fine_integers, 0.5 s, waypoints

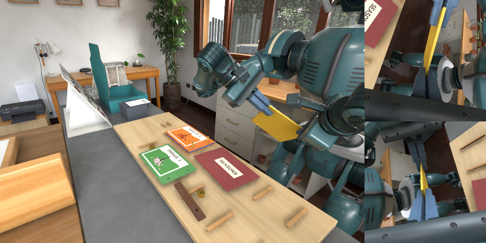R 348 -49 224, -52 58 -63, 77 0 -63, 4. L 318 36 188, -51 -60 -62, -77 0 64, 3. Base. Camera 809 232 423, -49 -76 -43, -84 55 -1
34803,-4922,22434,-17630,-14059,632,367,31835,3606,18798,17539,-13842,-411,300,0,0,0

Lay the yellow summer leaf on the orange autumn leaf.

34813,-4949,22457,-17627,-14060,631,1,31835,3608,18816,17524,-13835,-405,3000,0,-3,0
